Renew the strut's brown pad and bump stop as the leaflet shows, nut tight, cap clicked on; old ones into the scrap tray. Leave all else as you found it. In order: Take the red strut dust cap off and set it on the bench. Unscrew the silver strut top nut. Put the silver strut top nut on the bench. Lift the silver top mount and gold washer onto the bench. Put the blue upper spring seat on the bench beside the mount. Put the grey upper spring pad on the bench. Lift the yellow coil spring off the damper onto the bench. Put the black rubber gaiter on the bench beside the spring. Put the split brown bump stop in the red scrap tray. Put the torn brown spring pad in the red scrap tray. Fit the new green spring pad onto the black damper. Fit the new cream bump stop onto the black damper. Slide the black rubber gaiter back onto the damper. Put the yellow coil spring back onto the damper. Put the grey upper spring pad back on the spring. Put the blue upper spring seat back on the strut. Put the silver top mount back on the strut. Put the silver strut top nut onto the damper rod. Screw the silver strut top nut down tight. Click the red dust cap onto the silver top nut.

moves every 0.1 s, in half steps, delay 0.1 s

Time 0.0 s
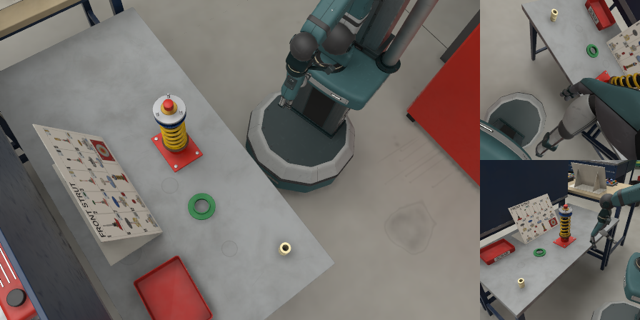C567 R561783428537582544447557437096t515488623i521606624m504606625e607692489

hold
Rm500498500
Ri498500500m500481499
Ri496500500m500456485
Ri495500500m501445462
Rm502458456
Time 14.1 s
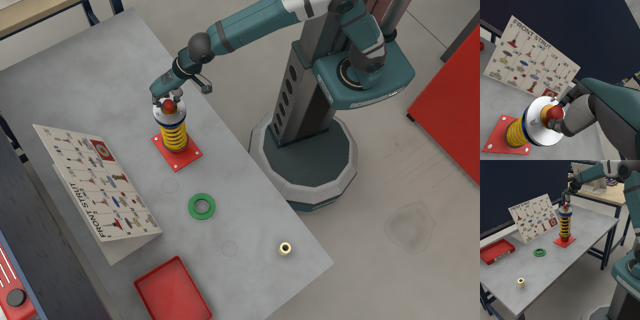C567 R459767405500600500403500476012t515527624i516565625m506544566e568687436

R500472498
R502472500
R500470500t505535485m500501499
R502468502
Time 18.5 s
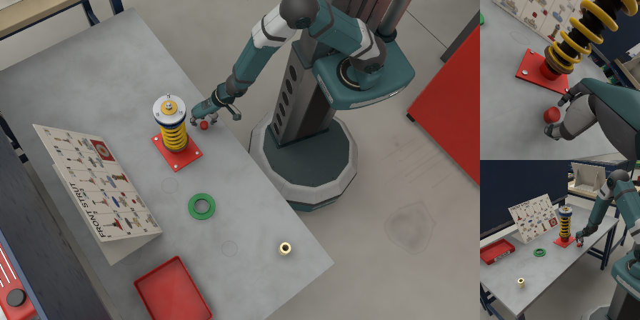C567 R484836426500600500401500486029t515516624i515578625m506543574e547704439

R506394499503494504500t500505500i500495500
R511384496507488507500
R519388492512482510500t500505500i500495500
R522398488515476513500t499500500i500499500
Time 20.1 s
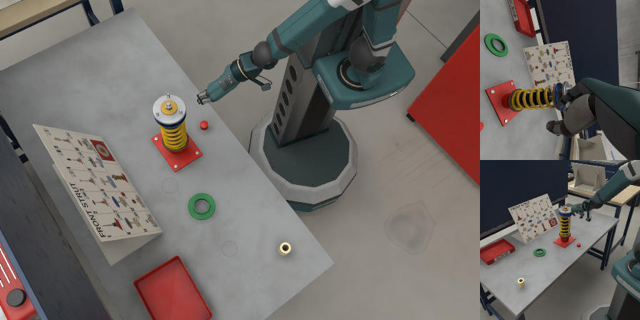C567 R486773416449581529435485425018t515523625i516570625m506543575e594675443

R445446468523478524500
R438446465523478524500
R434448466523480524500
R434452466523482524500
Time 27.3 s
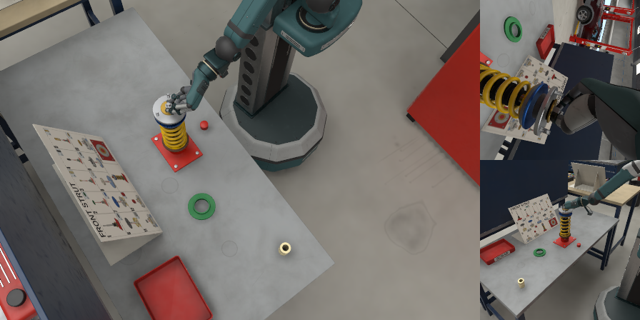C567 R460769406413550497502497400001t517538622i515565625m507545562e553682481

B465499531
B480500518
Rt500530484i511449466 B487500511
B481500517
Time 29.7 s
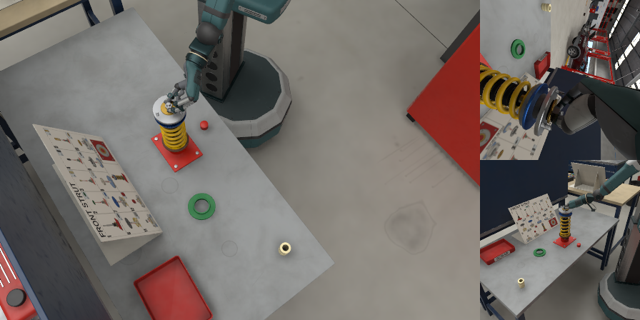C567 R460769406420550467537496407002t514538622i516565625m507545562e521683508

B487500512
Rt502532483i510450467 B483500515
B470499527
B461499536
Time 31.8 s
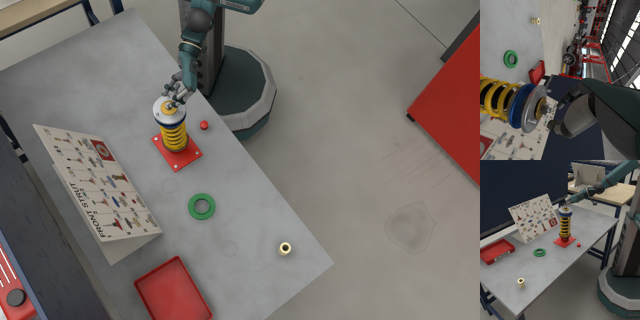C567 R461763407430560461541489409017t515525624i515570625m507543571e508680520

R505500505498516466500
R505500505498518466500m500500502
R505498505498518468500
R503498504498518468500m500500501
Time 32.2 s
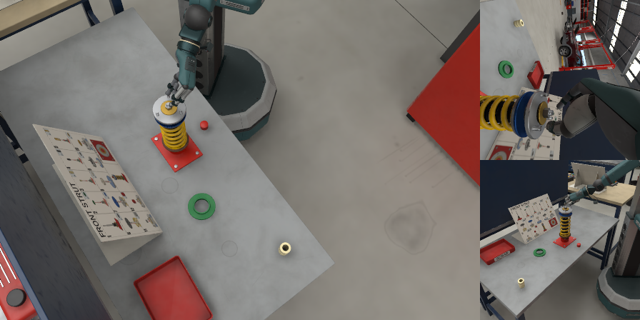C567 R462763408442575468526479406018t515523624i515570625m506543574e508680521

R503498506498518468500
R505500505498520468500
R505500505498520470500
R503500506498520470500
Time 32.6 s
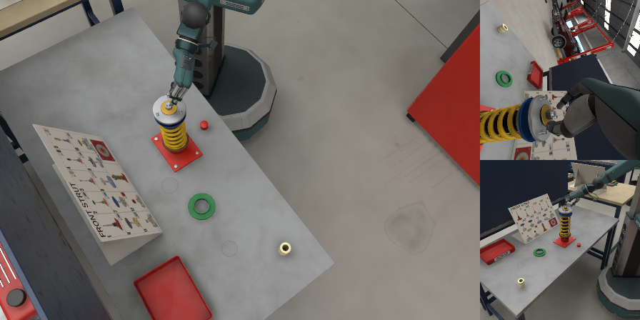C567 R464764409457586473507474404018t515523624i515570625m506543574e508679522

R503500506498520470500
R503500506498522470500
R503500506498522470500
R503500506498522470500
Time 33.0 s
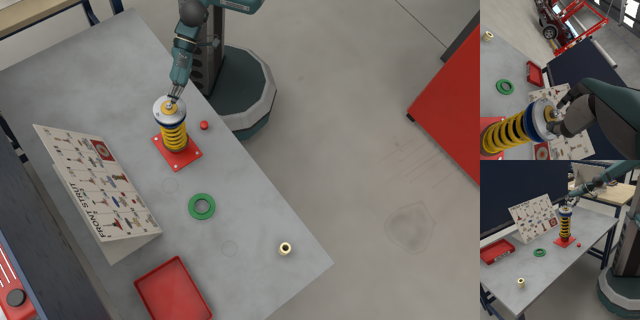C567 R465764410473594478487473405018t515523624i515570625m506543574e508679523

R503500506499522472500
R501502504497522474500
R501502504498516480500
R501502504500510488500
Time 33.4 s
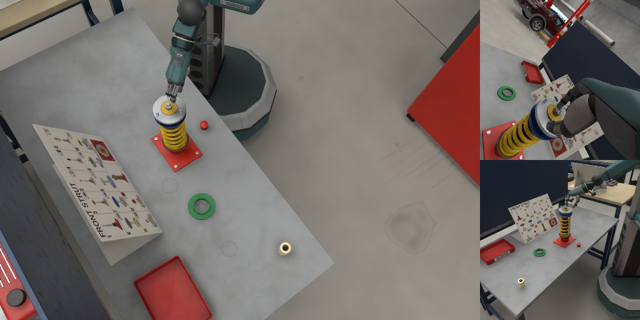C567 R466764411488597479467476409018t515523624i515570625m506543574e507679523

R502500502499506494500
R500500500500502498500
R500500500
hold
Ri500501501
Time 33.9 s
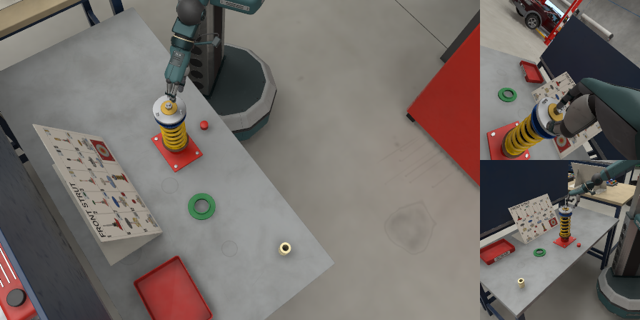C567 R466764412491597479464477410018t515523624i515570625m506543574e507679523

Rt500496501i500506502
Rt500486502i500517502
Rt500474501i500527500
Rt500470498i500528497
Rt500478496
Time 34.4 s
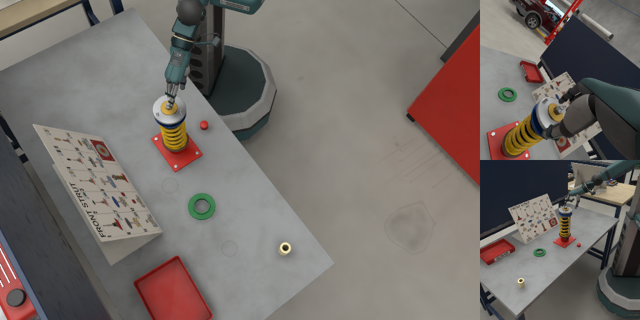C567 R466764412491597479464477410049t515504627i515593627m506543574e507679523

hold
hold
Rt500498500
hold
hold
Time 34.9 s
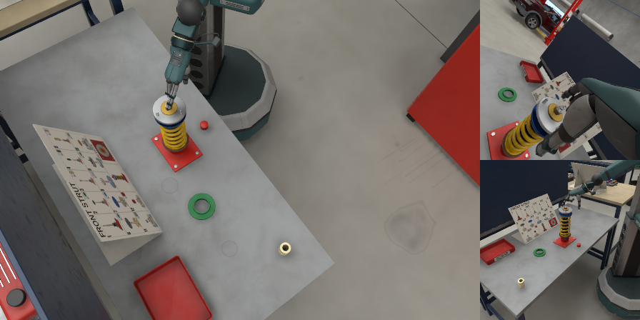C567 R466764412491597479464477410071t515488623i515605624m506543574e507679523

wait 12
R500504500t500509501i500495501
R500510500
R500516500t500507501i500494501
R500518500
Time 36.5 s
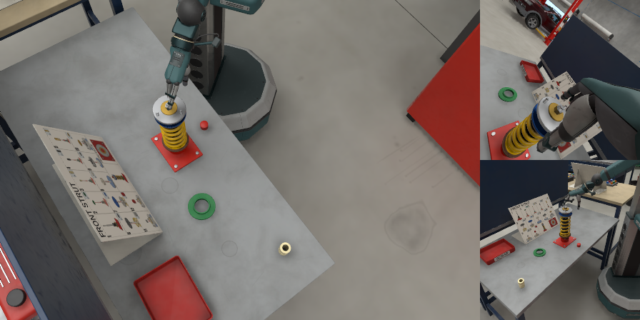C567 R466765412491597479464477410061t515495624i515599626m506543574e507679523

R500520500
R500518500
R500516500i500504498
R502512502i500504498
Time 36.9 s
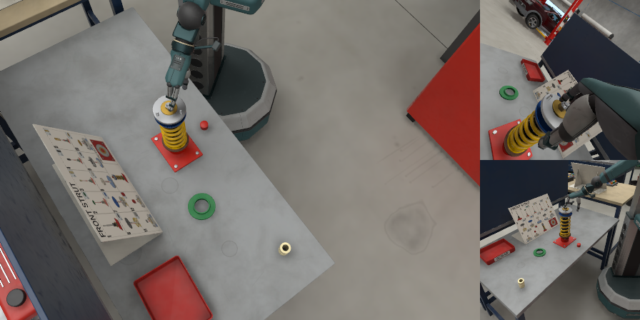C567 R466769412491597479464477410057t515496624i515593627m506543574e506680521

R507508513t500503501i500506499
R511504524t500512502i500496501m500500498
R506500531t500523501i500484502m500500497
R497500529500502500500t501532498i500470501m500500497
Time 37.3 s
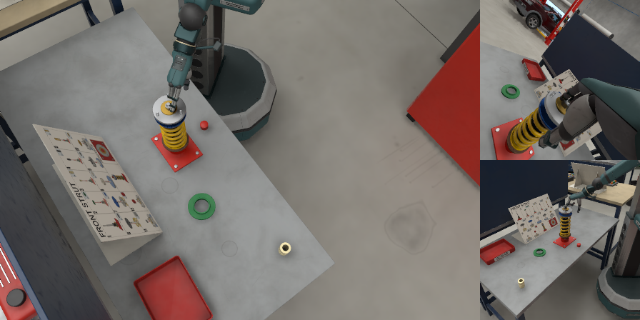C567 R467771414491597479464477410055t515500625i516597626m506544574e507680522

R488500525500504500500t501526497i500474500m500500497
R485504519502504498500t500479499i500514497m500500503
R482508512504504497500i499523496m500500502
R478500502502504500500i499523497
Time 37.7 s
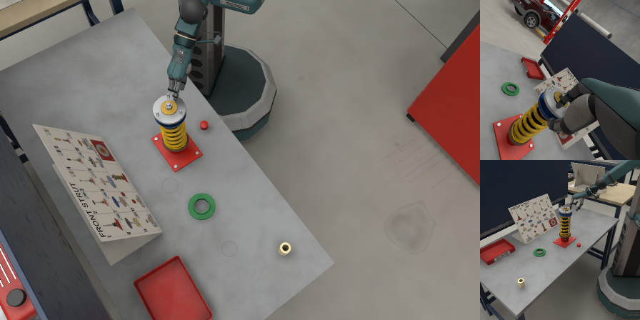C567 R466771419491597479462477410019t516525625i516575628m506543571e508678525

R476498490500504500500i499519497m500500501
R478500480i500520496
R487500472i500524496
R496500466i502528495
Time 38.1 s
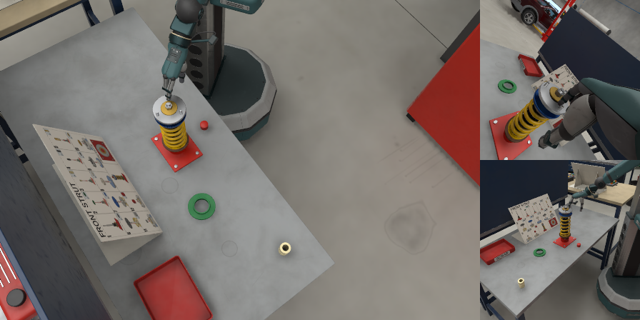C567 R462771419491598480459478411050t515497625i514581627m506543574e506679524

R510500466498496500500i504529495
R523502473500494502500i503508498
R522496490500494502500i500493502
R520498498500496500500i499489503
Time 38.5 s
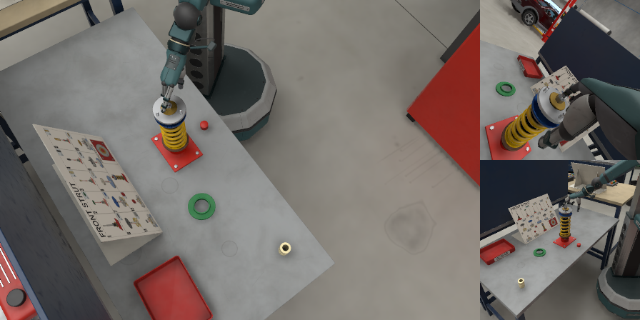C567 R463771414491597479461478411064t515497625i516609622m506543574e506680521

R520500506i499491502
R519500515500498500500i499492502
R512500522i499491502
R505500526500502500500i499490503
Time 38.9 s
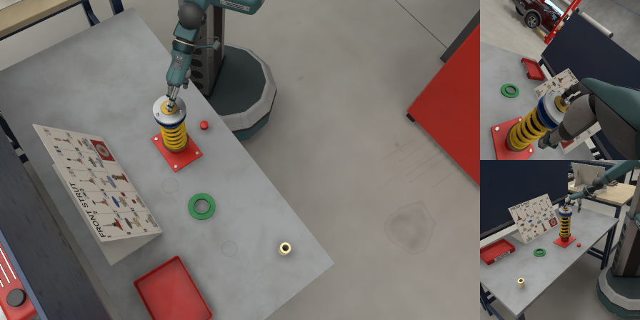C567 R467771414491597479463478410061t515497625i516603624m506543574e507679522

R492500524i498490502
R483500519500504500500
R476500513500506500500
R474500505i499502500
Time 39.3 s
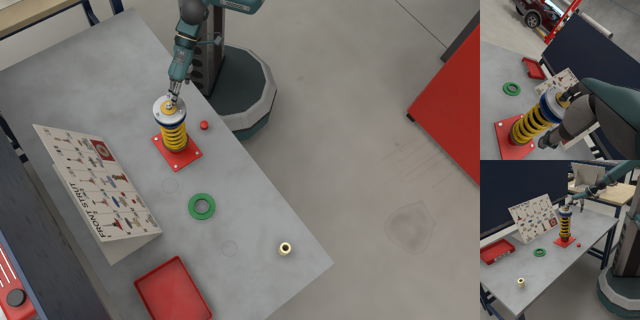C567 R467771418491597479463477410056t515497625i516592626m506543574e508678525

R477500494500504500500i500505499
R481500487
R488500480i500507498
R495500476i501508498
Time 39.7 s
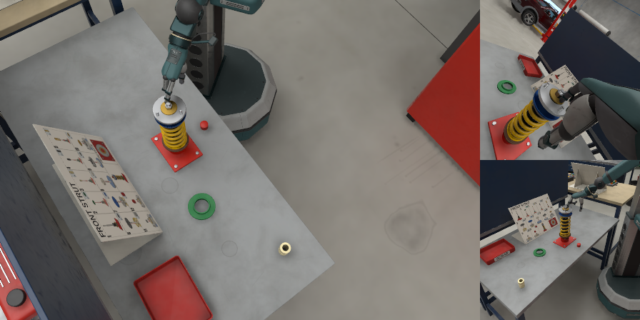C567 R462771418490597479460477411056t515497625i515591626m506543574e506679524

R506500477500498500500i502508499
R514498479500496500500i502507499
R522500488500494500500i503504500
R526500497i503500500
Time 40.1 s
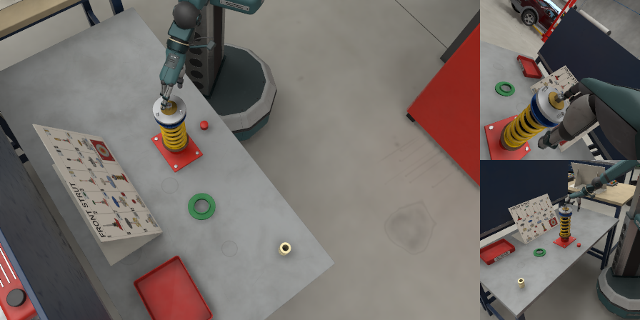C567 R462771414491597479460477411060t515497625i514601624m506543574e505680521

R524500508500496500500i502497501
R519498515i501494502
R514500520i500492502
R506500523i499490502
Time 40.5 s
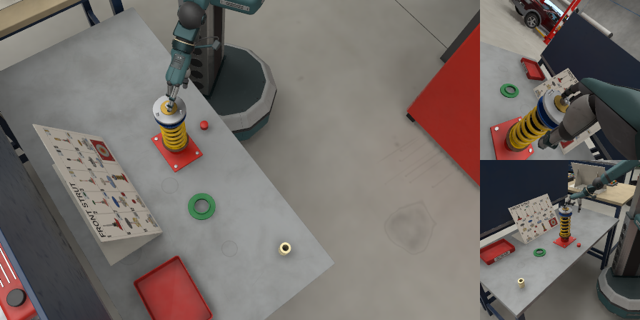C567 R466771415491597479463477410063t515497625i517605623m506543574e507679522

R496500523500502500500i498489502
R485500519500504500500i498491502
R476500513500506500500i496494501
R474500505i497498500
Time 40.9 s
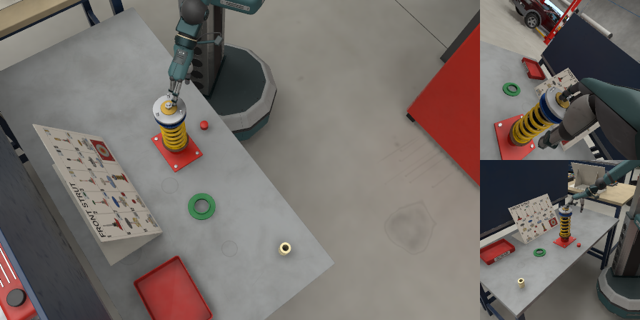C567 R467771418491597479463477410057t515497625i519594626m506543574e508678525

R482500501i497501500
Ri498504499
Ri499505499
hold
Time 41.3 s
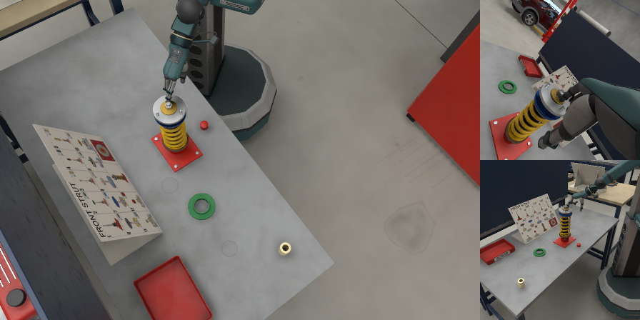C567 R464771419490597479461477411056t515497625i515593626m506543574e507679525

R498500498
R493500493500502500500i501503500
R489500486i501504499
R490500480i501505499
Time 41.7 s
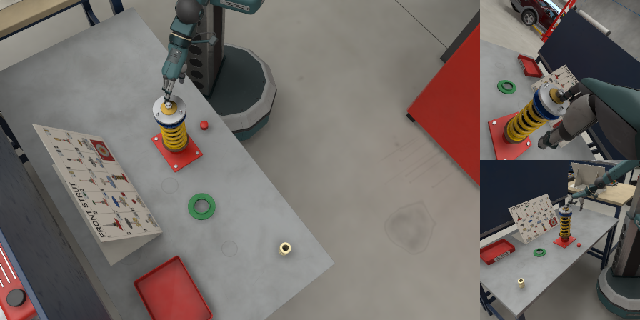C567 R463771419491597479460477411057t515497625i514594626m506543574e507679525

R497500476500498500500
R508500476i502506499
R517500481500496500500
R522500490500494500500
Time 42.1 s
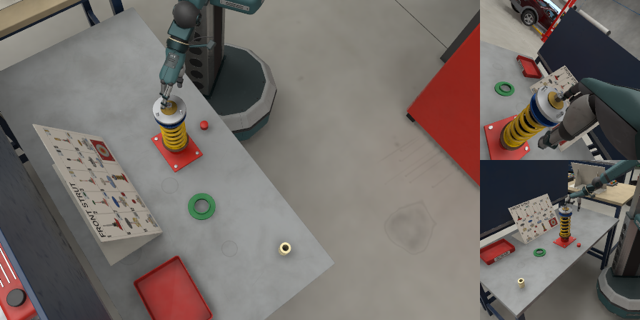C567 R462771414491597479460477411060t515497625i514600625m506543574e505680522

R526500497
R523500506500496500500i502496501
R521500514i502494502
R514500522i501492502
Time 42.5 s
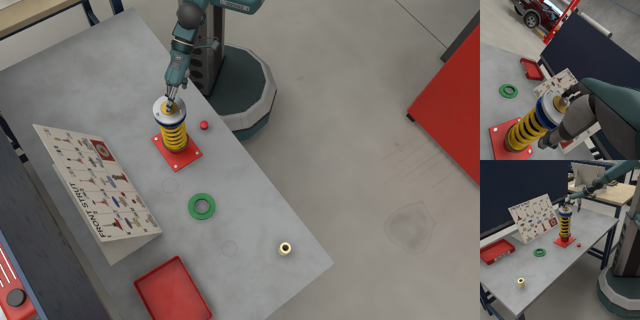C567 R466771414491597479462477410062t515497625i516604623m506543574e506680522

R507500525i500490503
R496500523502502500500i499489503
R488500521502504500500i498491502
R478502512i496493500
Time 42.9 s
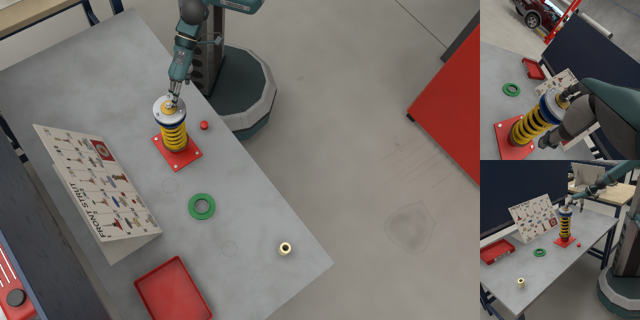C567 R467770418491597479463477410058t515497625i520596626m506543574e508678525

R472502505500506500500i495497499
R477500494i498503499
R481498487i499506499
R488498482i500509499
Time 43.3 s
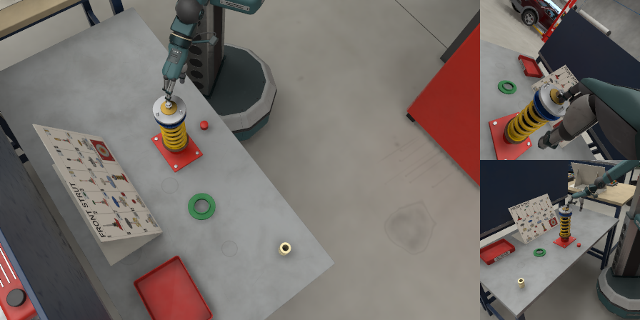C567 R463771418491597480460478411054t515497625i515589626m506543574e507679525

R495500476i500510499
R508500476500498500500i501509499
R514500479500496500500i502508499
R522498488500494500500i503504499
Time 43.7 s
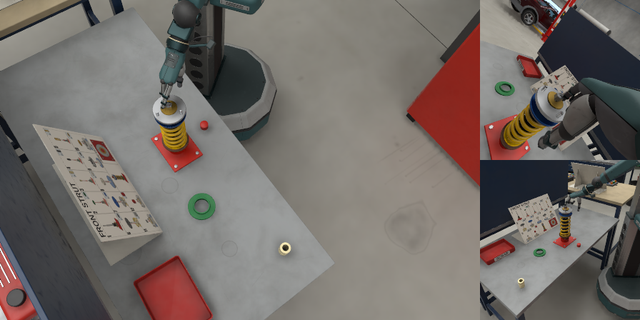C567 R462770414491597480460478411060t515497625i513600625m506543574e505680522

R526500497i503500500
R524500508500496500500i502497500
R519500515i501495501
R514500520i500492502
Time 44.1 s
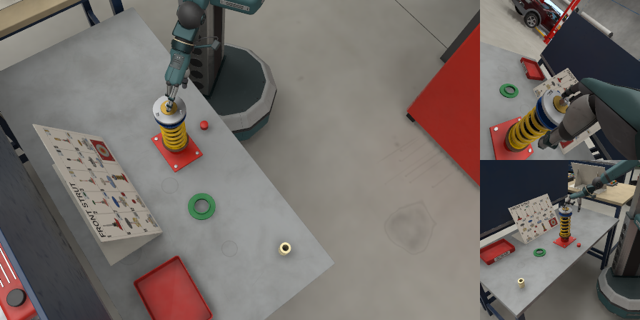C567 R466770414492597479462478410063t515497625i516605623m506543574e507680522

R506500523i499490502
R494500523500502500500i498489502
R486500521500504500500i498490502
R478500512500506500500i496493501
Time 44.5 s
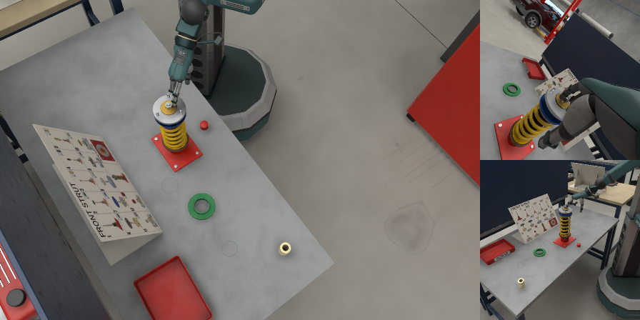C567 R468770418491597479463477410058t515497625i519596625m506543574e508678525

R472500503
R475500495500504500500i497501500
R481498487i498504500
R488498482i499506499
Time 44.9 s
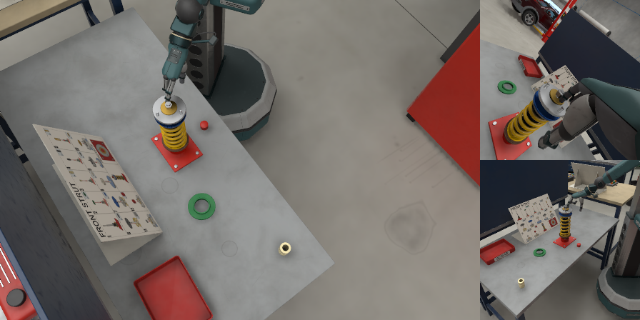C567 R463770418491597479460477411055t515497625i515590626m506543574e507679525

R495500476i500507499
R506500477500498500500i501508499
R515500481500496500500i502508499
R522498488
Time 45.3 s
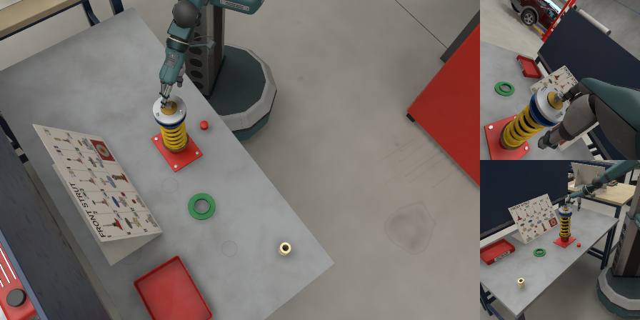C567 R462770415491597479460478411059t515497625i512598625m506543574e506680522

R526500497500494500500i504501500
R525500505i504498501
R523500514i504494501
R516500521i502491502
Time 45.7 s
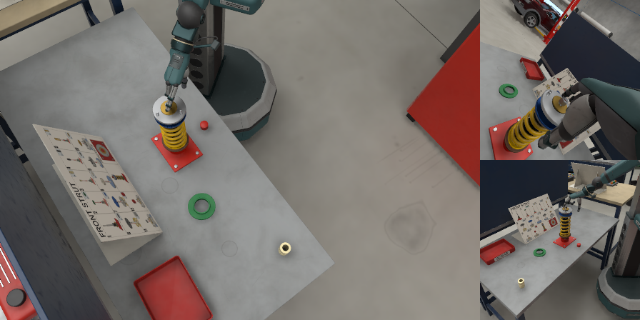C567 R466770414491597479462477410063t515497625i516606623m506543574e506680522

R509500525i500489502
R496500523500502500500i499489502
R487500519500504500500
R478500512i498495501
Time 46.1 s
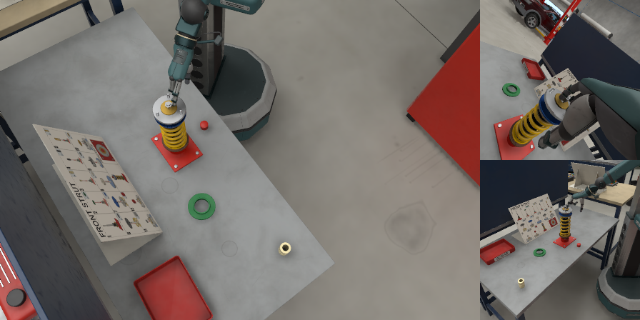C567 R467770418491597479462477410057t515497625i519595626m506543574e508678525

R475500507500504500500i497499500
R482500501i497501500
Ri496504500
Ri498505500
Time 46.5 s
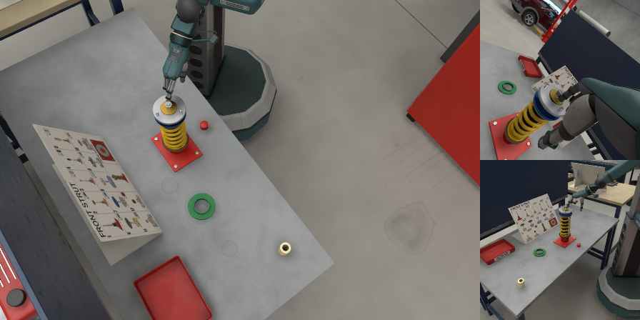C567 R464770419491597479460477411056t515497625i516592626m506543574e507678525

Ri499505499
R498500498i500505499
R493500493
R489500486500502500500i500506499
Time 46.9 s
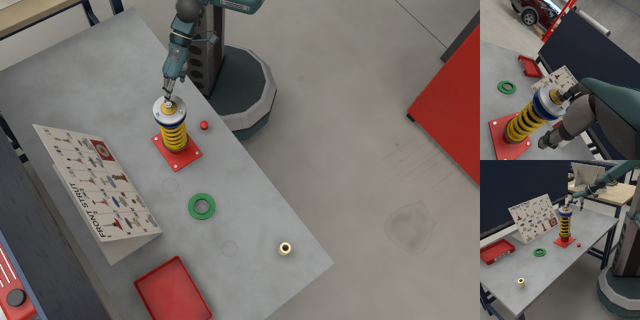C567 R463770419490597479460477411057t515497625i514594626m506543574e507678525

R492500479i501506498
R497500476500498500500i501505498
R508500476
R515500481500496500500i502504499
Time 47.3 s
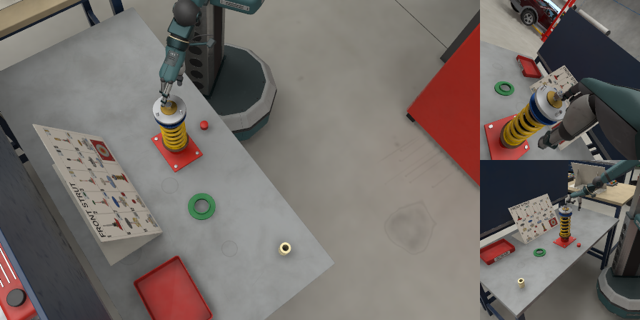C567 R461770415491597479460477411059t515497625i514598625m506543574e506680523

R522498488500496500500
R526500497500494500500i503499501
R524500508i503496502
R521500514i502494502
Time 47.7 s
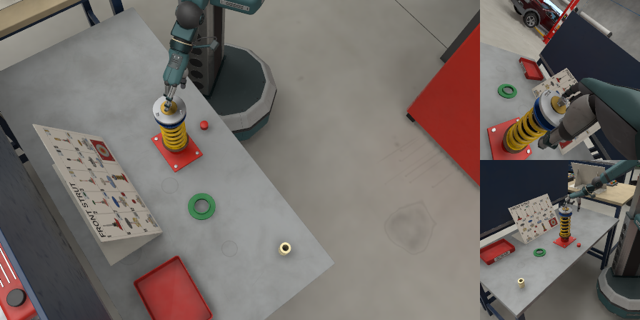C567 R465770414491597479462477410062t515497625i515604623m506543574e506680522

R514500520i500492502
R505502524i499492502
R494500522500502500500i498493501
R485500519502504500500i498495501
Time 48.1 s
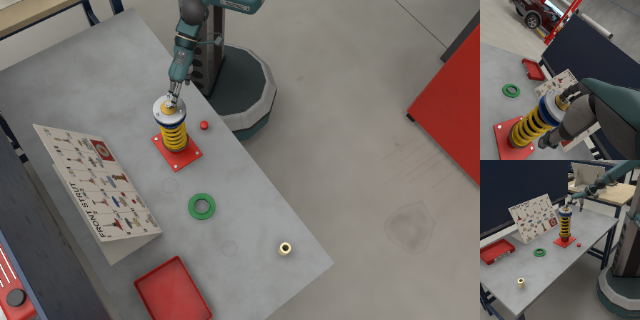C567 R468770417491597479463477410058t515497625i519597626m506543574e508679525

R478500510502504500500i497499500
R478500502500504500500i498502500
R478500494500504500500i499503499
R481500487i500505499
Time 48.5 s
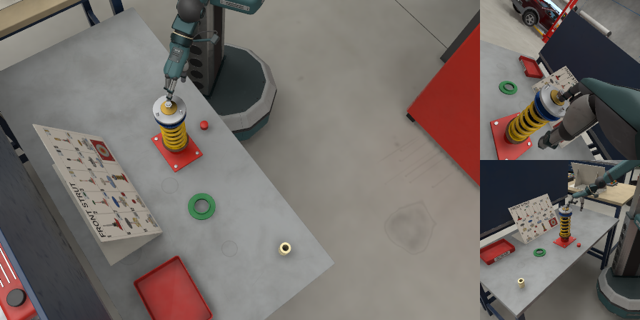C567 R464770419491597479460477411056t515497625i515593626m506543574e507678526

R488500480i500505499
R498500478
R508500478500498500500i501503499
R515500483500496500500
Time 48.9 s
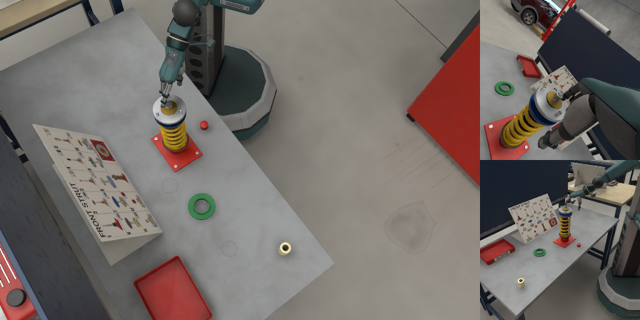C567 R461770415491597480460478411059t515497625i514599625m506543574e506680523

R520500490500496500500i502499500
R522500498500496500500
R516500501i501495502
hold
